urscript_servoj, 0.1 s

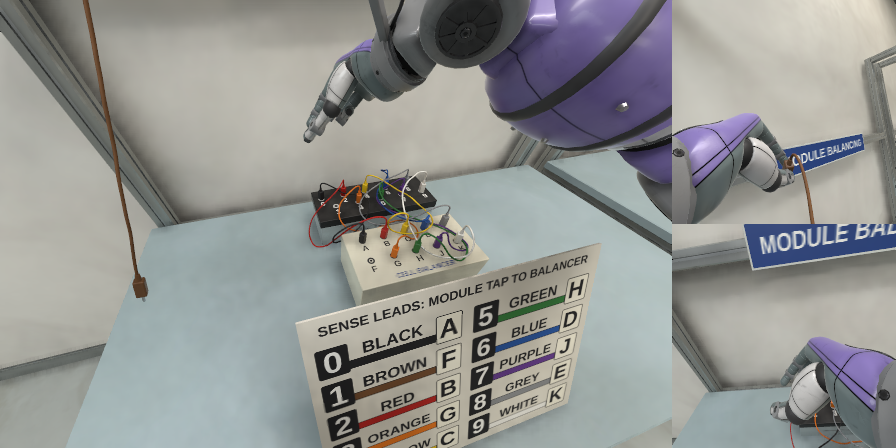R joints 110 37 -65 117 -113 72 -85, 488 35 367, 0 64 -77, 100 0 0, 15, tips 15 25 125, 15 68 126, 6 43 74, -10 40 66. L joints 138 64 -69 99 94 -49 45, 520 194 632, 49 -65 -59, -77 0 -64, 0, tips 14 -36 125, 16 -59 125, 6 -44 63, -10 -42 56. Torso joints 470. Base. Head 0 46. Camera 148 0 510, 70 0 -72, 0 -100 0
servoj([1.9125, 0.6445, -1.1264, 2.0400, -1.9715, 1.2493, -1.4917]) # right
rq_move(214) # right
set_thumb([0.015, 0.025, 0.125]) # right
set_index([0.015, 0.068, 0.126]) # right
set_middle([0.006, 0.043, 0.074]) # right
set_ring([-0.010, 0.040, 0.066]) # right
servoj([2.4147, 1.1216, -1.1972, 1.7244, 1.6416, -0.8485, 0.7795]) # left
rq_move(254) # left
set_thumb([0.014, -0.036, 0.125]) # left
set_index([0.016, -0.059, 0.125]) # left
set_middle([0.006, -0.044, 0.063]) # left
set_ring([-0.010, -0.042, 0.056]) # left
set_torso([0.470])
set_base([0.000, 0.000, 0.0000])
set_head([0.0007, 0.7992])

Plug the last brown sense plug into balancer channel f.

servoj([1.9156, 0.6015, -1.1337, 2.0103, -1.9746, 1.2420, -1.5042]) # right
set_thumb([0.015, 0.025, 0.124]) # right
set_index([0.015, 0.069, 0.126]) # right
servoj([2.5015, 0.9963, -1.1506, 1.5347, 1.6709, -0.9729, 0.7232]) # left
rq_move(255) # left
set_thumb([0.017, -0.051, 0.120]) # left
set_index([0.019, -0.045, 0.120]) # left
set_middle([0.006, -0.044, 0.062]) # left
